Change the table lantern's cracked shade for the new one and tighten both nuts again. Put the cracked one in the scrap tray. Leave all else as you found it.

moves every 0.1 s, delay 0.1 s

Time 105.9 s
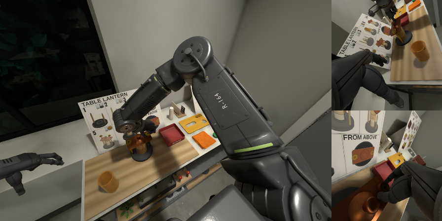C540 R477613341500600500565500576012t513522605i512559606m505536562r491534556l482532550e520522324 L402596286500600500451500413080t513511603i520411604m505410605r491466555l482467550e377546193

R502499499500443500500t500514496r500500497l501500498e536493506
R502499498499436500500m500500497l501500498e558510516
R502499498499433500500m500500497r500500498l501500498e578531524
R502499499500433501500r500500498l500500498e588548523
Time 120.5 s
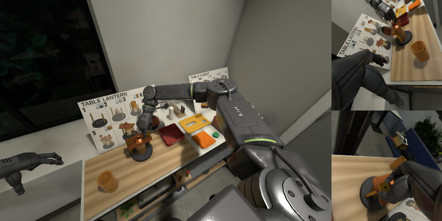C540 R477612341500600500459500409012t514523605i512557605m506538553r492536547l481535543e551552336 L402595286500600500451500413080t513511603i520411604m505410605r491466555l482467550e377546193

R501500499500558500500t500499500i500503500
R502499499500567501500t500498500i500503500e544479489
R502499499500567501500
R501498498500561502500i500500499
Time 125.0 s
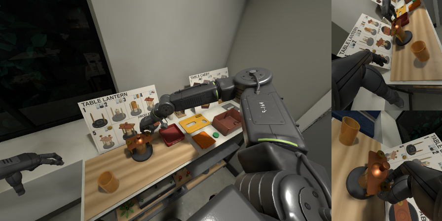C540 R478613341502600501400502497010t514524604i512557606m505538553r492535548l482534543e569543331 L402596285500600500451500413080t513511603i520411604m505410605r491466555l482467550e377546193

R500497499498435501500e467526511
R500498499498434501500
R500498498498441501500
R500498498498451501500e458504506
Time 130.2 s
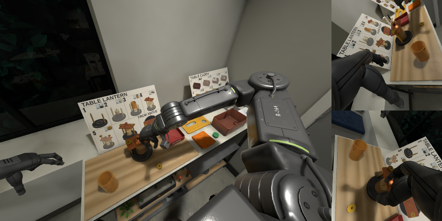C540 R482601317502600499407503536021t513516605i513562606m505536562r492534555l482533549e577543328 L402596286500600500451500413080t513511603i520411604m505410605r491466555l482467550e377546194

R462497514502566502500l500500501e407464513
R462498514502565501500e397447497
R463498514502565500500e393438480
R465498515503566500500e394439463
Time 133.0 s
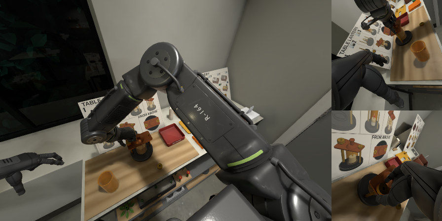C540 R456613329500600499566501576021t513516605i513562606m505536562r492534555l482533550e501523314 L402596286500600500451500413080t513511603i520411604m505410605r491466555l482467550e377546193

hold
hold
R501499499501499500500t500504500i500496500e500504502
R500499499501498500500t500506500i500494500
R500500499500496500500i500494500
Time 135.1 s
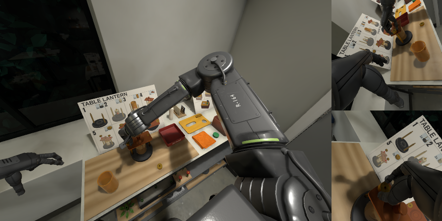C540 R456614328502600499413502548010t513523604i512555605m506536553r492534549l482533544e538532332 L402596285500600500451500413080t513511603i520411604m505410605r491466555l482467550e377546193

R501498501500449502500e507499500
R500498502500457503500t501512497r500501499l500501499
R500499502500458502500
R501500501499449501500
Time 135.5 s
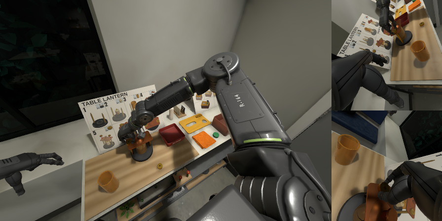C540 R456613329501600501400501492011t514523604i512555605m506537553r492535547l482535543e543532333 L402596286500600500451500413080t513511603i520411604m505410605r491466555l482467550e377546193

R502500500499438501500e493558509
R502499500498430501500t498514496
R501499499498429501500
R501499499498439501500e455522498
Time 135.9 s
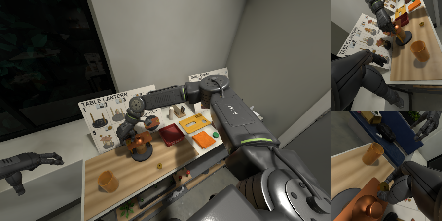C540 R456613329501600502427502432010t515524604i512556606m506537553r492536547l482535543e543549336 L402596286500600500451500413080t513511603i520411604m505410605r491466555l482467550e377546194

R501499499498452501500
R501499499499470500500e472502496
hold
hold
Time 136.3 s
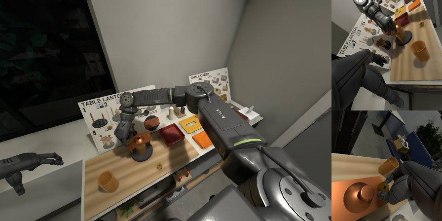C540 R456613329499600500470499405010t514523604i513556606m506537553r492536547l482535543e531555335 L402596286500600500451500413080t513511603i520411604m505410605r491466555l482467550e377546193

hold
hold
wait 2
R501499500500507500500t498510497i502488496
R501499500500516500500t499503499i500496499
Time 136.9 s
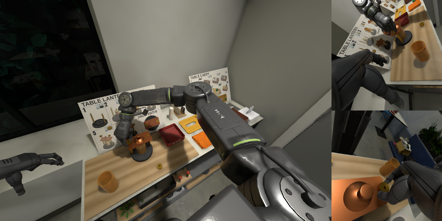C540 R456613329500600500472500404010t514523604i513555606m506537553r492536547l482535543e530555335 L402596285500600500451500413080t513511603i520411604m505410605r491466555l482467550e377546193

R501500500500535500500t500499500i500501500e527492504 Le500499503
R502500500500552500500i500502500
R502500500500565500500t501498500i500502500e541475502
R502499500499568501500t501498500i500502500e534462498
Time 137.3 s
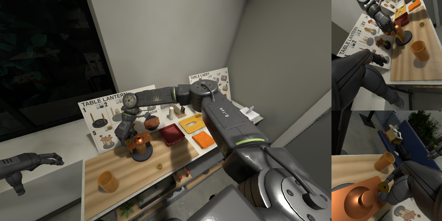C540 R456614329501600501444501417014t513521604i512558606m506537553r492536547l482535543e537552336 L402596286500600500451500413080t513511603i520411604m505410605r491466555l482467550e377546193

R502498498499558502500t500496500i500503500
R501497497499545503500t500498500i500502500
R501498497499534502500t499499500m500499504r500500503l501498502
R500498498499529501500m500500505r500499503l501498503e476447483
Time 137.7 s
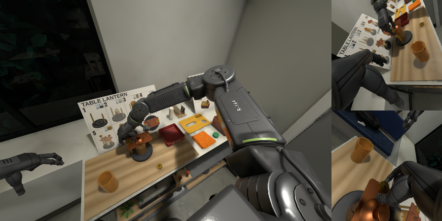C540 R456614329501600501405501470018t514518604i512561606m506537553r492536547l482535543e544540334 L402596285500600500451500413080t513511603i520411604m505410605r491466555l482467550e377546193

R501499499500527501500m500500505r500498506l500499505e461438474
R503499499500525500500m500500505r500500504l500499504e463447474
R503499498499523500500r500500503e482476487
R503499497499521500500m500500503r500500502
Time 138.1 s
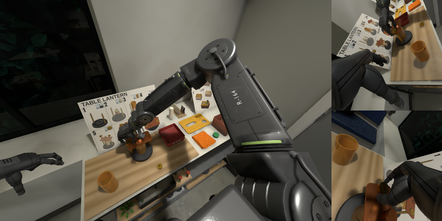C540 R455614329500600501400500502018t513518604i512561606m506537559r492534552l482533548e536521328 L402596286500600500451500413080t513511603i520411604m505410605r491466555l482467550e377546193

R502499499499521500500l500500501
R501499501500520501500t499500500r500500502l500500501
R501499501500520501500l500500501e514527512
R500499500501520500500
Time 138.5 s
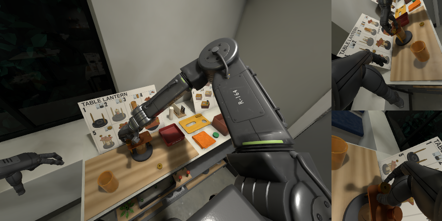C540 R456614328500600499403500525018t513518604i512561606m506537562r492534555l482533549e538524329 L402596286500600500451500413080t513511603i520411604m505410605r491466555l482467550e377546193

R501499500500529500500
R501499500500544500500
R501499499500559500500e470513501
R501499499500567500500e453504494
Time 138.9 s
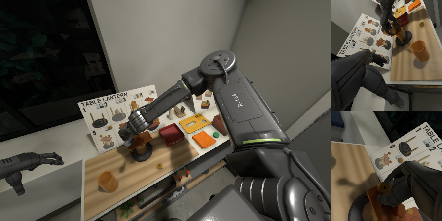C540 R456613329500600499415501553018t512518604i512561606m506537562r492534555l482532550e540531332 L402596286500600500451500413080t513511603i520411604m505410605r491466555l482467550e377546193

R500499499501571500500e439492485
R500499499501572500500e431481474
R501499498501572499500e428472463
R502499498501572499500e430474457
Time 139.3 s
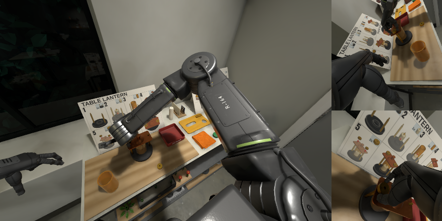C540 R456614329499600498477502597018t512518604i512561606m506537562r492534555l482533550e523531329 L402596286500600500451500413080t513511603i520411604m505410605r491466555l482467550e377546193

R501498499501566499500e444487464
R501498499501556499500e458497472
R501498499501540499500e472501481
R501498499500523499500
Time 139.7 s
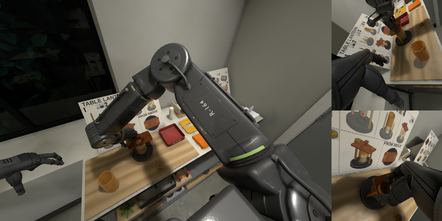C540 R456614329499600499549501587018t512518604i512561606m506537562r492534555l482533550e505525318 L402596286500600500451500413080t513511603i520411604m505410605r491466555l482467550e378546194

hold
R501499499500503500500
hold
hold
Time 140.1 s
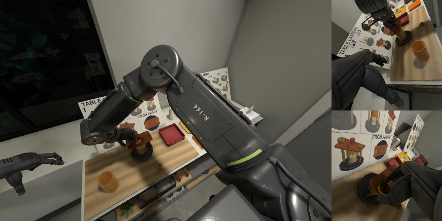C540 R456613329500600500566500575018t512518604i512561606m506537562r492534555l482532550e501525315 L402596286500600500451500413080t513511603i520411604m505410605r491466555l482467550e377546193

R502500500500498500500t500502500i500496499
R502500500500496500500t500504500i500494500
R502500500500493500500t500504500
R502500500500489500500t500504500i500501500e506503506
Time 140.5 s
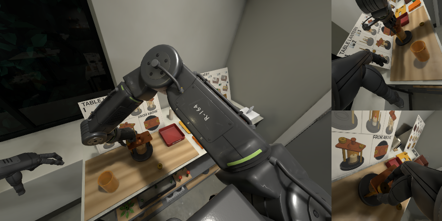C540 R456613329500600500564500577014t512520604i512558606m506537562r492534555l482533550e501525315 L402596286500600500451500413080t513511603i520411604m505410605r491466555l482467550e378546193

R502500499500479500500t500502500i500496499
R501500500500468500500t500507498i501491497m500500499r500500499l500501499
R502499500500454501500t501508498i502489498m500500497r499500497l501500498e526493513
R502499500500443501500t501510497i502490497l501500498e535494518
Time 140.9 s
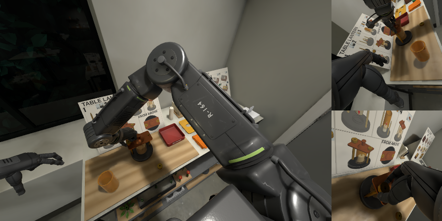C540 R456614329500600500542500591012t513522604i512556605m506537561r492534555l482533549e504524317 L402596286500600500451500413080t513511603i520411604m505410605r491466555l482467550e378546193

R502499498500436501500t500511497i501490497m500500497r500500498l501500498e550507529
R502499499500434500500t500513497i502489497m500500497r500500498l501500498e558513532
R501499499500433501500i502489497r500500498l500500498e564522532
R502499499500433501500i502488497m500500497r500500498l500500498e565524527
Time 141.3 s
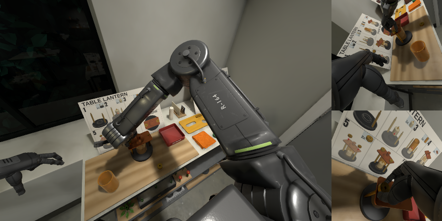C540 R456614329501600499474501597011t514522604i513555605m506537557r492534552l483533547e518524324 L402596286500600500451500413080t513511603i520411604m505410605r491466555l482467550e377546193

R502499499500433501500t499512497r500500498l500500498e562524521
R502499499500434501500e555522515
R502499500500439501500m500500498r500501498l500501499e541516509
R502500500500445502500
